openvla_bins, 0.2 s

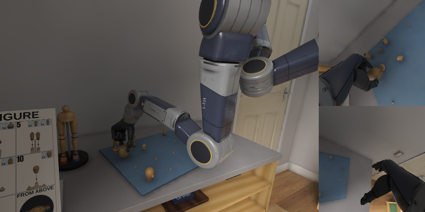R 322 -149 822, -4 97 22, -19 -22 96, 96, tips 15 -12 123, 21 106 124, 4 106 125, -13 107 122, -28 104 102. L -145 173 726, -6 100 3, 65 6 -76, 21, tips 15 -22 124, 15 -72 125, 7 -44 67, -10 -40 59, -21 -40 54. Base. Camera 394, 4 -97 -22

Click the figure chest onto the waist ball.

128 128 128 128 128 128 255 128 128 128 128 128 128 128 128 128 128 128 128 128 128 128 128 123 127 128 128 128 17 127 129 128 128 125 128 128 128 126 128 127 127 127 127 126 128 128 128
